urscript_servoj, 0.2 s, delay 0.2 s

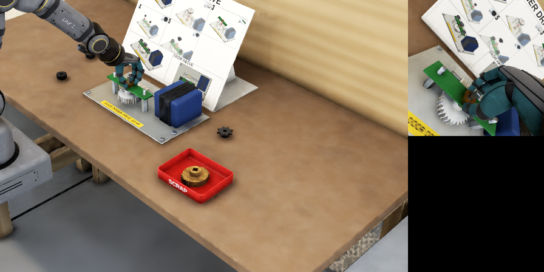R joints 4 12 3 124 14 3 -16, 503 9 73, 6 -1 -100, 100 3 6, 18, tips 13 24 104, 21 56 105, 5 53 105. Torso joints 536. Base. Camera -466 -1299 1058, 56 58 -58, 73 -68 2
servoj([0.0740, 0.2111, 0.0595, 2.1694, 0.2359, 0.0608, -0.2879])
rq_move(198)
set_thumb([0.013, 0.024, 0.104])
set_index([0.021, 0.056, 0.105])
set_middle([0.005, 0.053, 0.105])
set_torso([0.536])
set_base([0.000, 0.000, 0.0000])

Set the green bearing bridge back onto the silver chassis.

servoj([-0.0323, 0.1925, -0.0468, 2.1707, 0.2134, 0.0765, -0.2348])
rq_move(180)
set_thumb([0.013, 0.020, 0.104])
set_index([0.021, 0.058, 0.105])
set_middle([0.005, 0.056, 0.105])
set_base([0.000, 0.000, -0.0001])
